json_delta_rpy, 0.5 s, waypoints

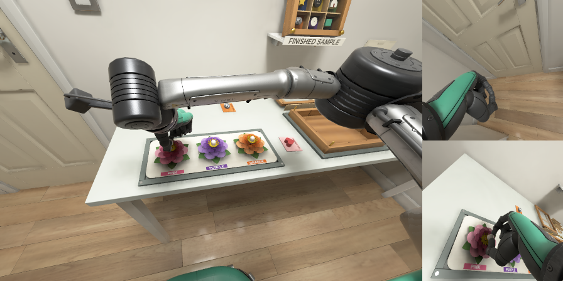R 482 24 880, 0 -1 -100, 97 -26 0, 2, tips 18 34 106, 19 57 108, 6 45 65, -10 41 58, -22 41 52. L 400 699 972, 1 -1 -100, -86 -51 0, 0, tips 17 -42 106, 19 -54 108, 7 -43 69, -10 -41 61, -21 -40 55. Base. Head -11 30. Camera 211 -17 1163, 68 -16 -72, -18 -98 5

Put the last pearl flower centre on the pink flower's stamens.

{"right": {"position": {"x": -0.8, "y": 1.4, "z": -16.2}, "grip": 0.00, "thumb": {"thumb_x": 0.4, "thumb_y": 2.7, "thumb_z": -1.7}, "index": {"index_x": 0.7, "index_y": -4.6, "index_z": -2.3}, "middle": {"middle_x": 0.0, "middle_y": 0.1, "middle_z": 0.0}, "ring": {"ring_x": -0.2, "ring_y": 0.2, "ring_z": -0.1}, "little": {"little_x": 0.5, "little_y": -0.4, "little_z": 0.1}}, "left": {"position": {"x": 0.0, "y": -0.1, "z": 0.1}, "thumb": {"thumb_x": 0.4, "thumb_y": -2.5, "thumb_z": -1.2}, "index": {"index_x": 0.5, "index_y": 1.3, "index_z": -0.8}, "middle": {"middle_x": 0.0, "middle_y": 0.0, "middle_z": 0.4}, "ring": {"ring_x": -0.1, "ring_y": -0.2, "ring_z": 0.1}, "little": {"little_x": 0.3, "little_y": 0.5, "little_z": 0.4}}, "base": {"forward": -0.1, "left": 0.2, "turn_left": 0.0}}
